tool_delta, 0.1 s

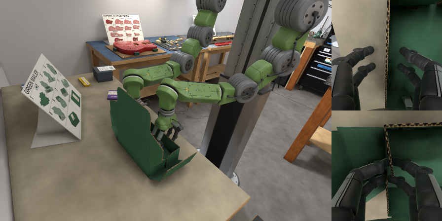R -98 572 674, 0 100 0, 64 0 -77, 0, tips 18 2 142, 18 15 144, -18 7 141, -18 -7 141. L 49 569 612, 3 100 2, -77 4 -64, 46, tips 19 31 146, 18 -31 147, -18 -30 147, -18 30 146. Base. Camera 611, 5 56 83, 100 -9 0

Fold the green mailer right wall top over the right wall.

R500500501500500500500t500519486i500479491m500484492r500516491 L500500500500500500506t500503500i500497500m500496500r500504500 B500500500
